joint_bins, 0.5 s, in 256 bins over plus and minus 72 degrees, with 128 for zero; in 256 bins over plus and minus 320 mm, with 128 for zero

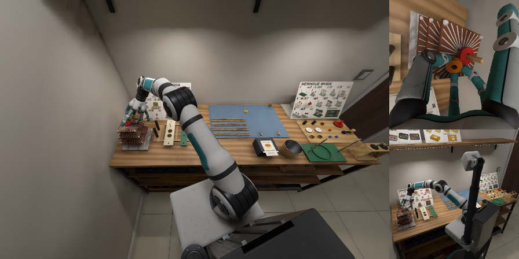R joints -16 55 58 39 74 -32, 688 334 1062, -19 57 -80, 84 51 16, 29, tips 0 -22 146, 100 -33 139, 13 18 146, -13 18 147, -100 -33 139. Torso joints 746. Base. Camera 15 162 1685, 58 -22 -79, -35 -94 0

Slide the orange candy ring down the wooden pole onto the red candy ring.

124 121 126 105 128 141 23 128 128 128 125 129 130 128 128 128 128 128 128 131 129 130 128 128 128 128
